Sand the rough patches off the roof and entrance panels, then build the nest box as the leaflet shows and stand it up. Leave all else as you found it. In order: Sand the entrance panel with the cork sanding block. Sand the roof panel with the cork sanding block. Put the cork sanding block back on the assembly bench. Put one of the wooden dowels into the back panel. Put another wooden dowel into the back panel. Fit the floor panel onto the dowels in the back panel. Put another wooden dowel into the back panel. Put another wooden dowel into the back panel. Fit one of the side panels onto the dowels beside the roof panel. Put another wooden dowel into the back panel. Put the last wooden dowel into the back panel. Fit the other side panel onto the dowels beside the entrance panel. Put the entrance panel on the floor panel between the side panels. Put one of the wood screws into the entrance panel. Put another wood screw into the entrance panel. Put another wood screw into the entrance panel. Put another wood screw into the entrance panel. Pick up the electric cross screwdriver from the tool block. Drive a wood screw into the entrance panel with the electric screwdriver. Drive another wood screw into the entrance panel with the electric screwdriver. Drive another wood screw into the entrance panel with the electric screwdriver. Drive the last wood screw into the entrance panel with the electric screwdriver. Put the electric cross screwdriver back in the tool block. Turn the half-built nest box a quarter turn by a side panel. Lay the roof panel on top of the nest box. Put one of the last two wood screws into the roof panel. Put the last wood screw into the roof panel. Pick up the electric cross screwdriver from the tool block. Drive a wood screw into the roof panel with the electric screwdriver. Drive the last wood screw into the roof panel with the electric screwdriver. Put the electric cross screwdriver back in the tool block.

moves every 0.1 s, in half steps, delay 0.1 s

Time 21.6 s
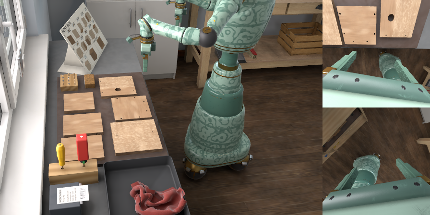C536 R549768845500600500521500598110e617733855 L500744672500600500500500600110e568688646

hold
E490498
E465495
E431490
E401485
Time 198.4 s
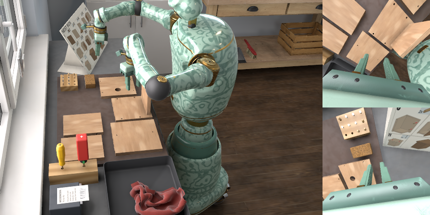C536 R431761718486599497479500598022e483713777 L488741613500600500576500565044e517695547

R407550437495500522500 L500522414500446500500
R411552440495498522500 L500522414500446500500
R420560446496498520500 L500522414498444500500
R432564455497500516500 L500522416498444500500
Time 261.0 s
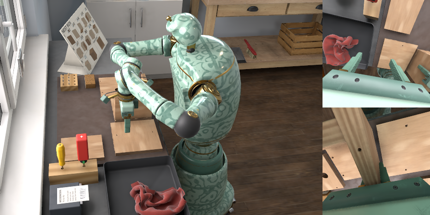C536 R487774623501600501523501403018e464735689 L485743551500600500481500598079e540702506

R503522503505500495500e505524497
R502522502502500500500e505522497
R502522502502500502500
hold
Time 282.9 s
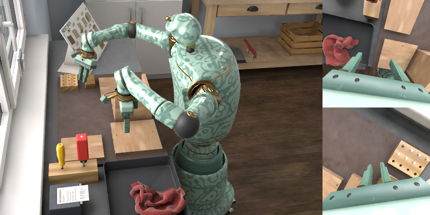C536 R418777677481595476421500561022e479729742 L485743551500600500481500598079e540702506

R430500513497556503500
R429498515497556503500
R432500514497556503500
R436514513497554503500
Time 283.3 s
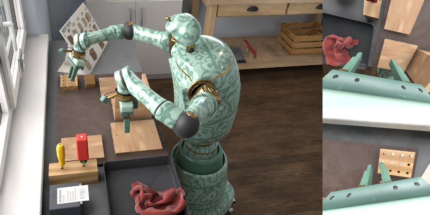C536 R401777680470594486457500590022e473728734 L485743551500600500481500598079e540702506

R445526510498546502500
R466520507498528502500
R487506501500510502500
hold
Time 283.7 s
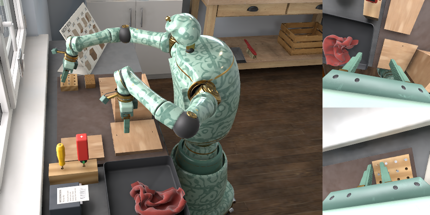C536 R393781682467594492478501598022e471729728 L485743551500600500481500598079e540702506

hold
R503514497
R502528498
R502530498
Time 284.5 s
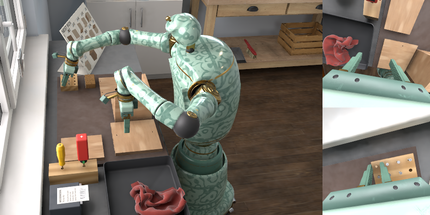C536 R393787682466594493478500598022e471732728 L485743551500600500481500598079e540702506

R500500500500500500478
hold
hold
hold
hold
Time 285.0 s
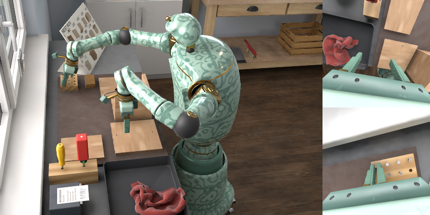C536 R393787682466594493478500598006e471732728 L485743551500600500481500598079e540702506

hold
hold
hold
hold
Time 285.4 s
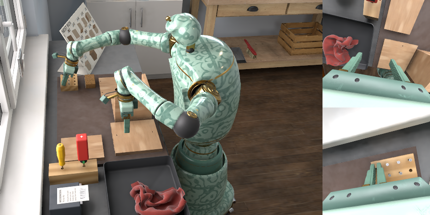C536 R393787682466594493478500598006e471732728 L485743551500600500481500598079e540702506

R502498502
hold
hold
hold
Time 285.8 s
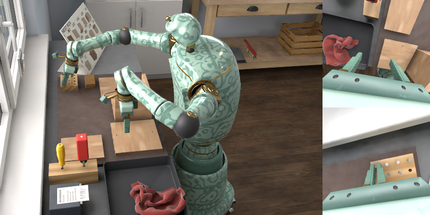C536 R393787682466594493478500598006e471732728 L485743551500600500481500598079e540702506

R502486498
R502476498
R502468500
R506468499500498500500e501480504
R535464491500486500500e511478525
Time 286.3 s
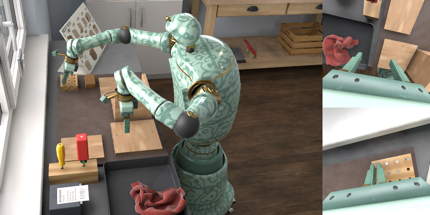C536 R393782682466594493478500598006e471729729 L485743551500600500481500598079e540702506

R570460480500470500500
R602474473500458500500
R619494469500450498500
R626506466500446498500
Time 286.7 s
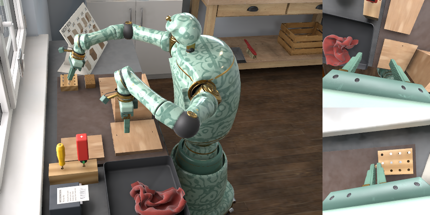C536 R406776678467594487461499592006e475727737 L485743551500600500481500598079e540702506

R628508464500446498500
R630508465500446498500
R630508465500446498500
R630508465502446498500
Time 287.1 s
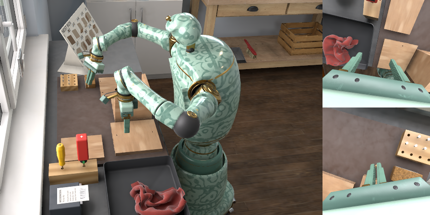C536 R435778670476594475426499567006e484729748 L485743551500600500481500598079e540702506

R630510467502446498500
R621520469500450498500
R606528474500456498500e505510505
R567520484500472498500
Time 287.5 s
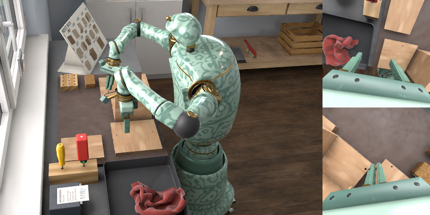C536 R461780663487594468407499536006e486731750 L485743551500600500481500598079e540702506

R526508493
hold
hold
R502512500500502500500
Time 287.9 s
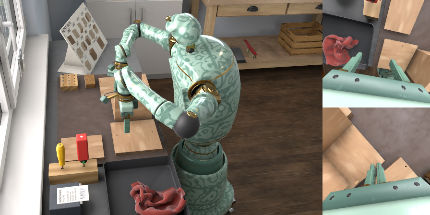C536 R466782661490594467404500528006e486731750 L485743551500600500481500598079e540702506

R504522501500504500500
R502518500
R500508498
R498504498
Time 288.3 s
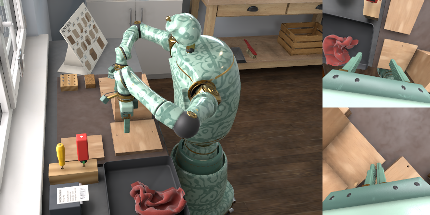C536 R467786661490594468405500530006e486733750 L485743551500600500481500598079e540702506

R498504498
R500506500
R502508500
hold
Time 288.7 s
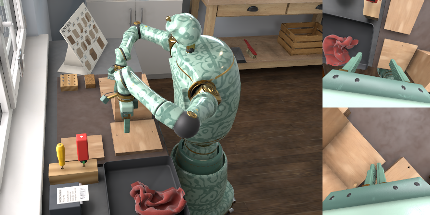C536 R467787661490594467405500530006e486734750 L485743551500600500481500598079e540702506

hold
R500500500
hold
hold
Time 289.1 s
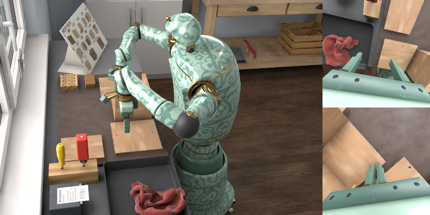C536 R467788661490594468405500530006e486734750 L485743551500600500481500598079e540702506

R500500500
R500504500500500500512
hold
R502498500
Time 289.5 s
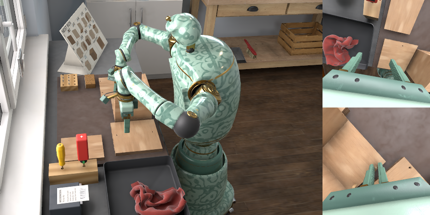C536 R466788661490594468405500530018e486734750 L485743551500600500481500598079e540702506

R502476500513500497500
R502456498526500493500
R500464498522500494500
hold
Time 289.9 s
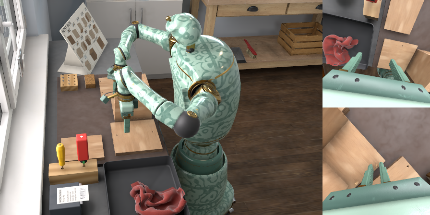C536 R466783661493597478405500530018e480729744 L485743551500600500481500598079e540702507

hold
R500498500500500500482
R500498498
hold
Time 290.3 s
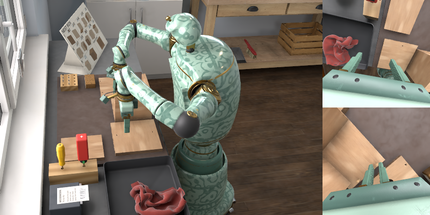C536 R466782661493598480405500530000e480729744 L485743551500600500481500598079e540702506

hold
R502502502
R500512500
R500522500
R502528500
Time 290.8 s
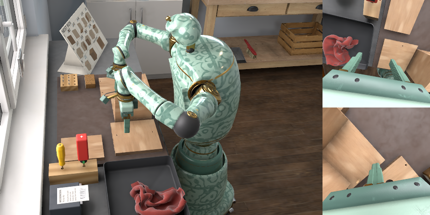C536 R466783661493598480405500530000e480729744 L485743551500600500481500598079e540702506

R502528500
R502526500
hold
hold
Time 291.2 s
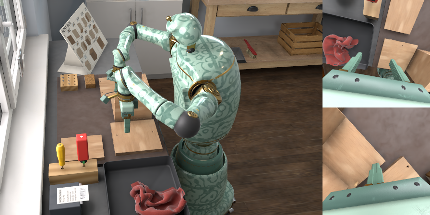C536 R466786661492598479405499530000e480731744 L485743551500600500481500598079e540702506

R502514500
R500494500
R500472498
R500470498
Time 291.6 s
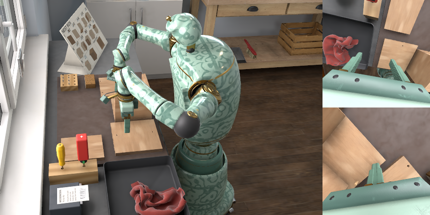C536 R466785661493598480405500530000e480730744 L485743551500600500481500598079e540702506

hold
hold
hold
hold
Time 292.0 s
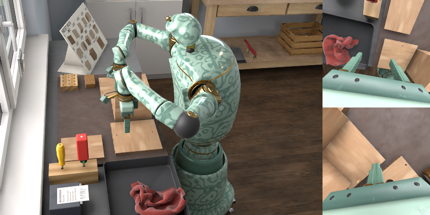C536 R466782661493598480405500530000e480729744 L485743551500600500481500598079e540702506

R502498500
R500478508502506498500 L493496505499508496480
R496444526503518497500 L479494512498522489500
R492430545505532495500 L465504521497536485500
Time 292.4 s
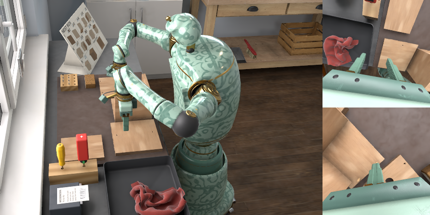C536 R466779662493598481406500533000e480728744 L484742552502600500485501599059e539701507

R491444561507544495500 L460526526496544481500
R489460571508550493500 L456544525496548479500
R488468575508552492500 L452550524496548479500
R487466577508552492500 L453548520494548480500
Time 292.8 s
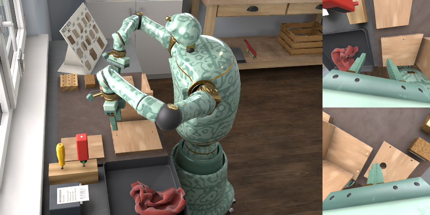C536 R464768675492599488421501561000e486720751 L475748557516599494517503598059e525701514

R489464577508554492500 L452548512492550480500
R492466576506554489500 L452550504490550481500
R490466576506554489500 L452550496490550481500e444522551
R490466576506554489500 L452550487487550483500e450516553
